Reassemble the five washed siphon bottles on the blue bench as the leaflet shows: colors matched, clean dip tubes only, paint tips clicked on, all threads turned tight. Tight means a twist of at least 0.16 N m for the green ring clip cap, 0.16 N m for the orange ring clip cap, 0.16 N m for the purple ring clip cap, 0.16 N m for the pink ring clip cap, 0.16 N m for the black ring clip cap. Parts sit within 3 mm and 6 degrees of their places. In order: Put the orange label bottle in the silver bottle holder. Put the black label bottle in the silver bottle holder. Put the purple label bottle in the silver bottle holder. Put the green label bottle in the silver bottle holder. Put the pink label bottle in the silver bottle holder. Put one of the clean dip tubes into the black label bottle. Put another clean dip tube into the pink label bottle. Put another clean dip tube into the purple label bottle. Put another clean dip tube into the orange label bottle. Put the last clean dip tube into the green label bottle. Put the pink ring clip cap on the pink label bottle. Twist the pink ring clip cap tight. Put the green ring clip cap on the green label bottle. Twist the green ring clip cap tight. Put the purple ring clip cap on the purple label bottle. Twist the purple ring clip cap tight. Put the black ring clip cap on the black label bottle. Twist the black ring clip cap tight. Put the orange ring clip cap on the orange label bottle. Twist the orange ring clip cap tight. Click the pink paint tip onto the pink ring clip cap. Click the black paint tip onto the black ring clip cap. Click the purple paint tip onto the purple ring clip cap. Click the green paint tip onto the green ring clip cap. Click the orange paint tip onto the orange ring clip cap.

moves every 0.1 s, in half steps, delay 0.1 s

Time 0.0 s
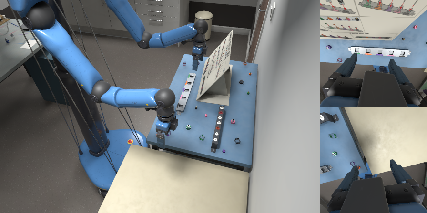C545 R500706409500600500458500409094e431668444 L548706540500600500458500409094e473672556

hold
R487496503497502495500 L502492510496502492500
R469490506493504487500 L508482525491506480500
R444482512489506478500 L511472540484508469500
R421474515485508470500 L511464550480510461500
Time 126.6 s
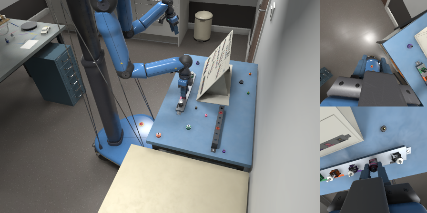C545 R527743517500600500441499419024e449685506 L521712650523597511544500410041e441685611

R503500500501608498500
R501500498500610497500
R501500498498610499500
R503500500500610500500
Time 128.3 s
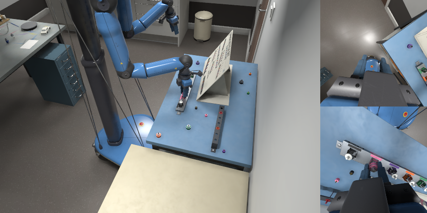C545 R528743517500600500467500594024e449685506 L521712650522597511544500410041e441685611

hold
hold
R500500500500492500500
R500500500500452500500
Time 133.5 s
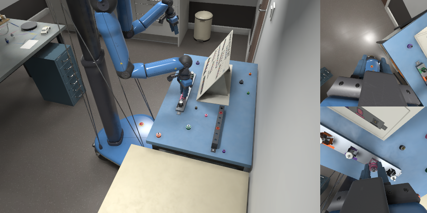C545 R527743517500600500521500402023e448685506 L521712650523597511544500410041e441685611

R503500500498610499500
R503500500498608499500
R503500500500608497500
R503500500501610498500
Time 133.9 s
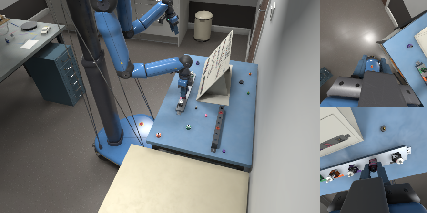C545 R527743517500600500450499413023e449685506 L521712650523597511544500410041e441686611

R504498498501610498500
R504500498498610499500
R503500500498610499500
R503498500500608497500
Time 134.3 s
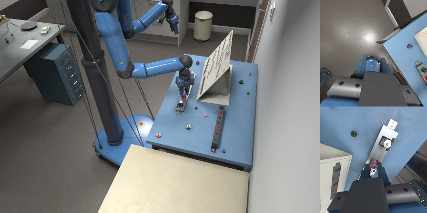C545 R528743517499600500402499480023e449685506 L521712650523597511544500410041e441686611

R501498498500608497500
R501500498498610499500
R501500498500610500500
R501500498500610500500
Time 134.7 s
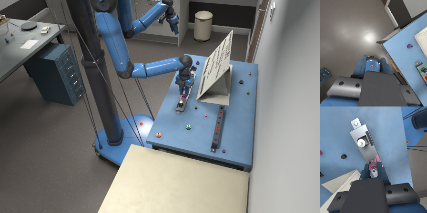C545 R528743517500600500426500567023e449685506 L521712650522597511544500410041e441685611

R501500498498602499500
R501500498498562499500
hold
R501500498500504500500
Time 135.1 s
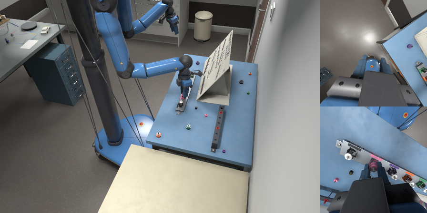C545 R528743517500600500466500594023e449685506 L521712650522597511544500410041e441685611

hold
hold
R500498500498500499510
hold
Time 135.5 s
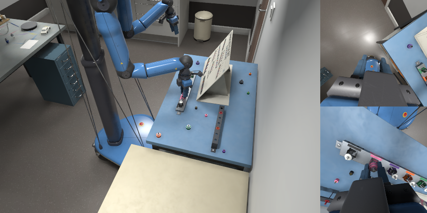C545 R528743517500600500467500594023e449685506 L521712650522597511544500410041e441685611

hold
hold
R500500500501492498500
R500500500500452500500
